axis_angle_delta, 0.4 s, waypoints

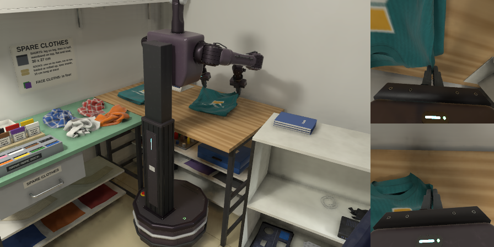R 634 -92 899, 37 7 -93, 14 -99 -2, 4. L 592 183 898, 37 4 -93, -16 99 -2, 4. Base. Camera -1253 -1132 1661, 70 57 -43, 64 -77 2

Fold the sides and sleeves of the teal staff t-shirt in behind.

right position: -2.3 -0.2 4.7; rotation: -0.66 -0.68 0.32 2.1; gripper: 0.6
left position: -2.3 -0.2 4.8; rotation: 0.77 -0.61 -0.21 2.0; gripper: 0.0
base: 0.0 0.0 0.0
